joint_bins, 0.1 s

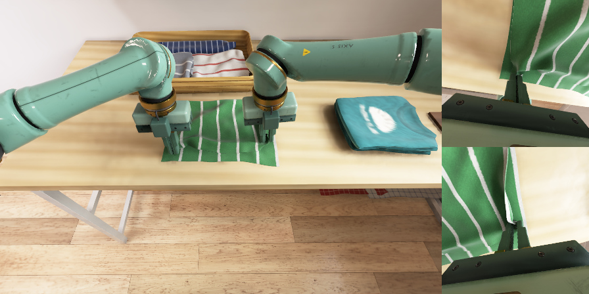R joints 105 22 -106 89 -121 98 -143, 539 -118 802, -2 -13 -99, 1 -99 13, 9. L joints 82 29 -73 97 122 -122 107, 497 114 809, -15 -5 -99, 1 -100 5, 2. Torso joints 213. Base. Head 0 54. Camera 196 0 1236, 58 0 -81, 0 -100 0

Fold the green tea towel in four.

127 133 130 135 129 126 130 11 128 128 128 129 128 128 129 0 128 128 128 128 128 128
